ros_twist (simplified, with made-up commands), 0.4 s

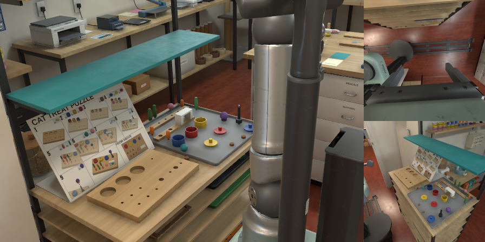R 131 -415 278, 0 0 -100, 0 -100 0, 110. Base. Camera -298 775 832, 55 -71 -44, -80 -59 -5

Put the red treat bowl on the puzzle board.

twist: {linear: {x: 0.000, y: 0.000, z: 0.000}, angular: {x: 0.00, y: 0.00, z: 0.00}}
gripper: {position: 0.110}
cmd_vel: {linear: {x: -0.005, y: -0.197}, angular: {z: 0.215}}
